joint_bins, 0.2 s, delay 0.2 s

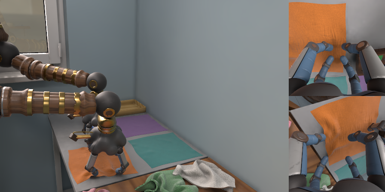R joints 1 -21 22 104 30 -82 -41, 384 -326 830, 18 33 -93, 94 22 26, 94, tips 0 -57 179, 57 0 179, 0 56 179, -56 0 179. L joints -27 13 -25 72 5 -83 -16, 450 -152 806, 0 0 -100, -39 92 0, 42, tips 0 33 180, 29 0 179, 0 -28 179, -29 0 179. Torso joints 629. Base. Camera -48 -1023 1341, 63 72 -30, 76 -65 3

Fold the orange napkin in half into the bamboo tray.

128 128 128 128 128 128 128 158 128 128 128 128 128 128 128 128 128 128 128 128 128 128 128 128 128 128 128 50 128 128 128 128 128 128 128 127 128 127 128 128 128 128 128 128
